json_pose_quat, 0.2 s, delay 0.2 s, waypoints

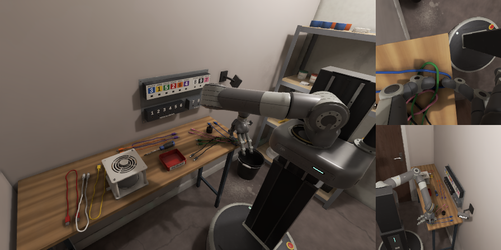R -80 -388 823, 6 1 -100, 22 98 3, 14, tips 0 -19 157, 30 124 157, 0 18 160, -30 124 157. Base. Camera 784 146 1562, -53 -64 -55, -80 60 7
{"arm": {"position": [-0.080, -0.388, 0.823], "rotation": [0.029, 0.111, 0.993, 0.010], "gripper": 0.014, "thumb": [0.000, -0.019, 0.157], "index": [0.030, 0.124, 0.157], "middle": [0.000, 0.018, 0.160], "ring": [-0.030, 0.124, 0.157]}, "base": [0.000, 0.000, 0.000]}

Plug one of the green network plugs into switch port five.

{"arm": {"position": [-0.080, -0.388, 0.822], "rotation": [0.028, 0.110, 0.994, 0.008], "gripper": 0.000, "thumb": [0.000, -0.014, 0.158], "middle": [0.000, 0.012, 0.160]}, "base": [0.000, 0.000, -0.001]}
